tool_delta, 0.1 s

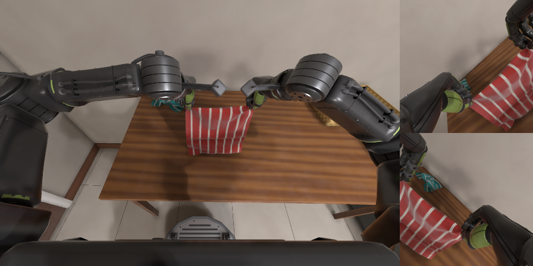R 170 319 364, 1 99 16, -13 -16 98, 0, tips 16 43 122, 20 57 125, 4 57 125, -13 53 121, -28 55 109. L -34 317 367, 1 99 17, -16 17 -97, 0, tips 15 -39 126, 21 -50 126, 4 -50 124, -13 -47 121, -28 -48 110. Base. Head 0 52. Camera 1355, 0 79 62, 100 0 0

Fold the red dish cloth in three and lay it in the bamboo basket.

R496523519499500500500t501510496i500492497m501498499r500500500l500500500 L496477519500500500500t502478492i498512496m500503498r500500500l500500500 B500500500 E501500
